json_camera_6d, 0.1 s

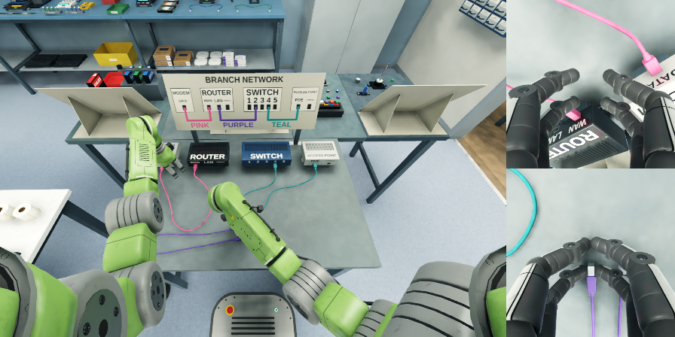R -29 218 789, 20 54 81, 17 80 -58, 0, tips 18 -6 147, 18 7 148, -18 11 147, -18 -11 147. L -328 5 867, 8 51 86, -76 -53 39, 25, tips 18 21 147, 18 -20 146, -18 -21 147, -18 21 147. Base. Head 0 54. Camera 786, 0 -59 -81
{"right": {"position": [-0.029, 0.218, 0.789], "rotation": [0.965, -0.256, -0.065, 0.173, 0.799, -0.577], "gripper": 0.000, "thumb": [0.018, -0.006, 0.147], "index": [0.018, 0.007, 0.148], "middle": [-0.018, 0.011, 0.147], "ring": [-0.018, -0.011, 0.147]}, "left": {"position": [-0.328, 0.005, 0.867], "rotation": [-0.650, 0.679, -0.341, -0.756, -0.529, 0.387], "gripper": 0.025, "thumb": [0.018, 0.021, 0.147], "index": [0.018, -0.020, 0.146], "middle": [-0.018, -0.021, 0.147], "ring": [-0.018, 0.021, 0.147]}, "base": [0.000, 0.000, 0.000], "head": [-0.001, 0.942]}

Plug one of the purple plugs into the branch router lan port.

{"right": {"position": [-0.028, 0.222, 0.792], "rotation": [0.963, -0.261, -0.071, 0.173, 0.796, -0.580], "gripper": 0.000, "thumb": [0.018, -0.002, 0.144], "index": [0.018, -0.001, 0.144], "middle": [-0.018, 0.004, 0.144], "ring": [-0.018, -0.004, 0.144]}, "left": {"position": [-0.281, 0.007, 0.858], "rotation": [-0.914, 0.380, -0.143, -0.382, -0.685, 0.620], "gripper": 0.025, "thumb": [0.018, 0.021, 0.147], "index": [0.018, -0.020, 0.146], "middle": [-0.018, -0.020, 0.147], "ring": [-0.018, 0.020, 0.147]}, "base": [0.000, 0.000, 0.000], "head": [-0.001, 0.942]}
